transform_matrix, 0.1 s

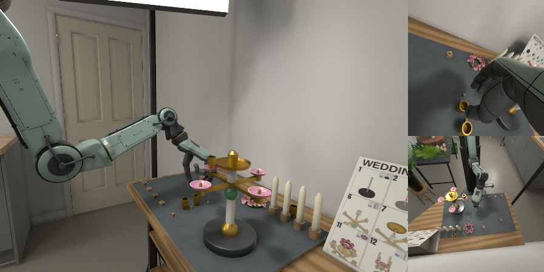R 628 17 969, -1 0 -100, 84 -54 0, 42, tips 20 26 149, 31 87 150, 9 87 150, -14 49 79. Base. Camera 211 -643 1277, 55 82 -18, 83 -55 3
matrix: 0.535 0.845 -0.005 0.628 0.845 -0.535 0.000 0.017 -0.003 -0.004 -1.000 0.969; gripper: 0.042; thumb: 0.020 0.026 0.149; index: 0.031 0.087 0.150; middle: 0.009 0.087 0.150; ring: -0.014 0.049 0.079
base: 0.000 0.000 0.000

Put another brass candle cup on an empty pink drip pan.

matrix: 0.581 0.814 -0.005 0.628 0.814 -0.581 -0.001 0.022 -0.004 -0.004 -1.000 0.943; thumb: 0.020 0.026 0.148
